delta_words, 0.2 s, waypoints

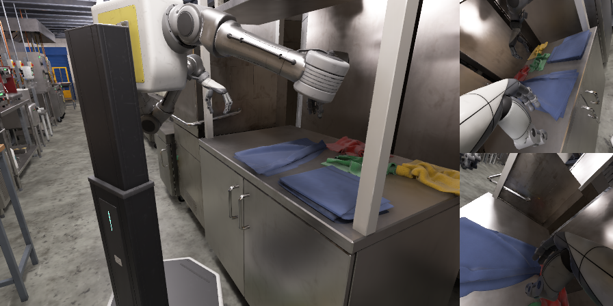R 354 198 1074, 8 99 10, -11 -9 99, 48, tips 13 18 134, 25 83 135, 6 83 135, -11 84 132. L -58 198 1181, 1 100 8, -99 0 14, 47, tips 13 -19 134, 25 -82 135, 6 -83 135, -11 -83 131. Base. Camera 1280, -1 32 95, 100 2 0

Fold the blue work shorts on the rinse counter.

R left 25 down 26 close 12t501507500i500495500m500495500r500495500 L right 29 down 20 away 23 tipnear 1 ccw 6 open 13t499508500i500492500m500493500r500492500 B500500500
